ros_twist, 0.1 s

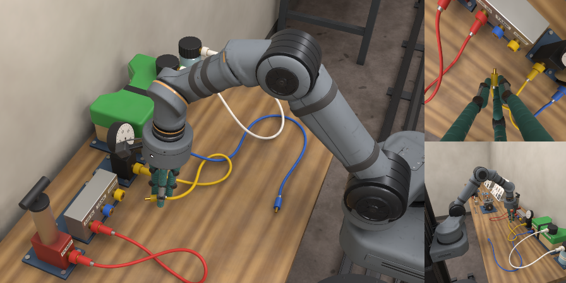R 543 182 64, 11 5 -99, 98 -17 10, 20. Base. Camera 163 832 989, 26 -65 -71, -92 -38 1

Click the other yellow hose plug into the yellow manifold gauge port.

twist: {linear: {x: 0.026, y: 0.025, z: -0.012}, angular: {x: 0.19, y: 0.14, z: -0.65}}
gripper: {position: 0.010}
cmd_vel: {linear: {x: 0.000, y: 0.000}, angular: {z: 0.00}}
